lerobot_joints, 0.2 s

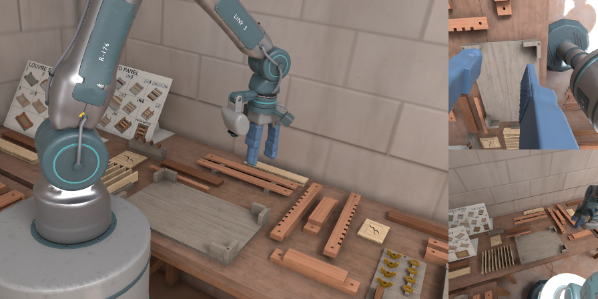R joints 52 13 118 1 50 -103, 301 -342 303, 0 2 -100, -77 63 1, 52. Torso joints 276. Base. Camera -664 -401 761, 90 13 -42, 18 -98 10
{"j1.pos": 51.9, "j2.pos": 12.9, "j3.pos": 118.3, "j4.pos": 0.6, "j5.pos": 49.5, "j6.pos": -103.0, "grip.pos": 58, "t1.pos": 276.5, "forward.pos": 0.0, "left.pos": 0.0, "turn_left.pos": 0.0}

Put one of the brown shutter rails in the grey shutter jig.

{"j1.pos": 57.1, "j2.pos": 17.1, "j3.pos": 111.5, "j4.pos": -0.1, "j5.pos": 52.1, "j6.pos": -113.4, "grip.pos": 58, "t1.pos": 276.5, "forward.pos": 0.0, "left.pos": 0.0, "turn_left.pos": 0.0}
